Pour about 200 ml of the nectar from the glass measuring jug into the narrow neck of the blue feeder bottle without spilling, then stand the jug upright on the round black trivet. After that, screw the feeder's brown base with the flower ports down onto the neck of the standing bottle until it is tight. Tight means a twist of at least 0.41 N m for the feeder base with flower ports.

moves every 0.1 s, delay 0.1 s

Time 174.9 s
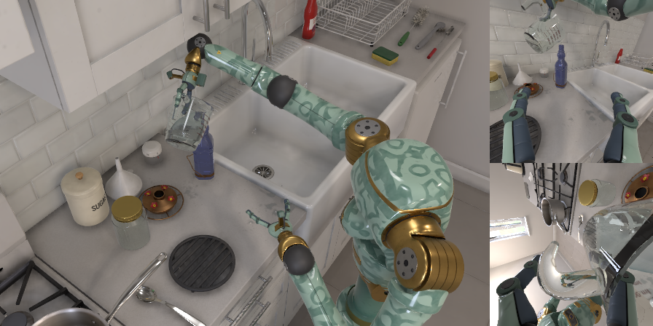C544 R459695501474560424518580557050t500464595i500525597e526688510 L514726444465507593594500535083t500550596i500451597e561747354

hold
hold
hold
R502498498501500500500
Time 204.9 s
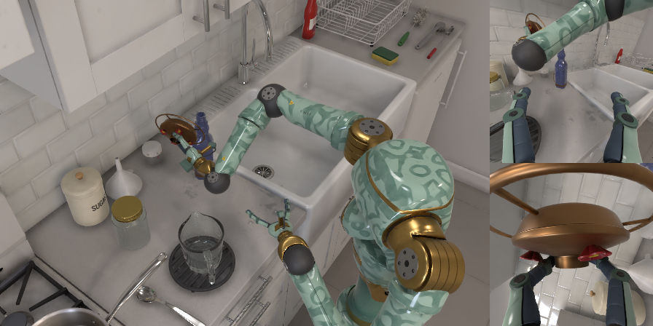C544 R455715495436480574513593535028t500481596i500519596e520690503 L514726444465507593594500535083t500550596i500451597e561747354

R509492504517505493500e505507505
R509494505517504493500e506509506
R508496507517504493500e507508507
R508497508517504493500e506505506
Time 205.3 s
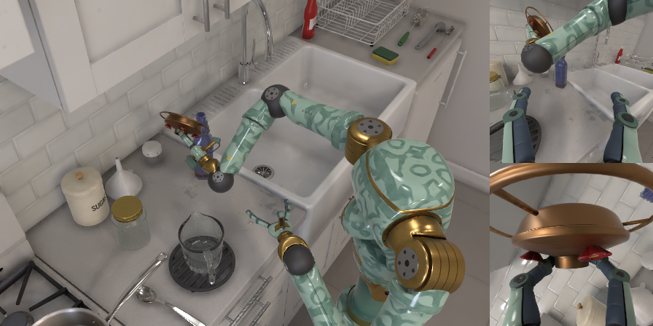C544 R459712498438468572525578557028t500481596i500519596e523693506 L514726444465507593594500535083t500550596i500451597e561747354

R509499509517504493500e508506507
R509500510517505493500e510509508
R508501512517505492500e510507508
R508501513516504491500e510504508
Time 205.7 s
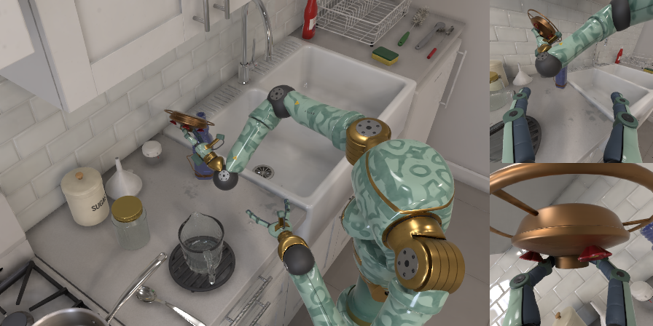C544 R462713503439457566538558572028t500481596i500519596e527696510 L514726444465507593594500535083t500550596i500451597e561747354

R508502515516504491500e513503510
R508502517516504491500
R508502518516505491500
R508503521516505491500
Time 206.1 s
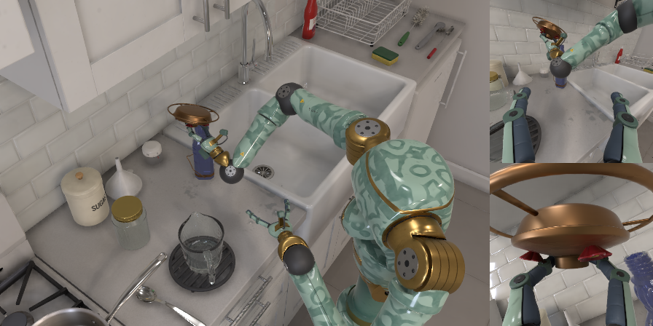C544 R464714509436451560548536580028t500481596i500519596e531696513 L514726444465507593594500535083t500550596i500451597e561747354

R508504526515504491500
R508504529514504491500e517502510
R508504528512504492500
R507503523509503494500
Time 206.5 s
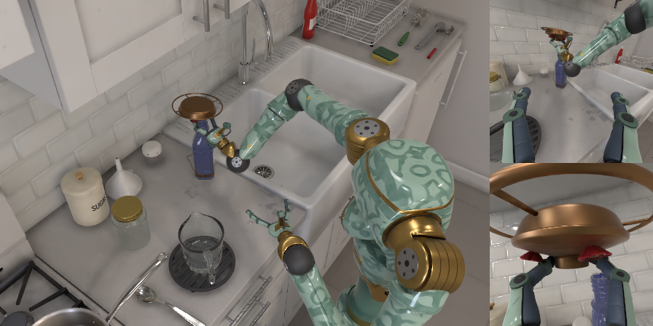C544 R468716523433448553558508581028t500481596i500519596e540696518 L514726444465507593594500535083t500550596i500451597e561747354

R505502517506502496500
R503501509504501497500
R502499503
R502498500
